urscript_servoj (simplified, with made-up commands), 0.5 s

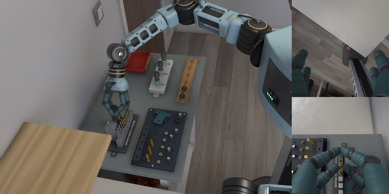R joints 99 71 -111 85 -58 54 -144, 556 -342 172, 33 47 -82, 82 -57 0, 0, tips 19 -6 131, 19 7 130, -19 13 131, -19 -9 131. L joints 151 46 -147 109 -56 75 -52, 442 260 285, 0 0 -100, 0 -100 0, 112, tips 19 66 131, 19 -66 131, -19 -66 131, -19 66 131. Torso joints 779. Base. Camera 628 460 1072, -16 -66 -73, -93 35 -11
right: servoj([1.7278, 1.2368, -1.9337, 1.4852, -1.0077, 0.9406, -2.5074])
right: rq_move(255)
right: set_thumb([0.019, -0.006, 0.131])
right: set_index([0.019, 0.007, 0.130])
right: set_middle([-0.019, 0.013, 0.131])
right: set_ring([-0.019, -0.009, 0.131])
left: servoj([2.6274, 0.8101, -2.5637, 1.8991, -0.9696, 1.3093, -0.9130])
left: rq_move(0)
left: set_thumb([0.019, 0.066, 0.131])
left: set_index([0.019, -0.066, 0.131])
left: set_middle([-0.019, -0.066, 0.131])
left: set_ring([-0.019, 0.066, 0.131])
set_torso([0.779])
set_base([0.000, 0.000, 0.0000])

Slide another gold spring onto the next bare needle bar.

right: servoj([1.7037, 1.2350, -1.9371, 1.4814, -1.0044, 0.9166, -2.5229])
right: set_thumb([0.019, -0.005, 0.129])
right: set_index([0.019, 0.004, 0.129])
right: set_middle([-0.019, 0.007, 0.130])
right: set_ring([-0.019, -0.004, 0.129])
left: servoj([2.6263, 0.8092, -2.5633, 1.8977, -0.9692, 1.3094, -0.9136])
set_base([0.000, 0.000, -0.0001])
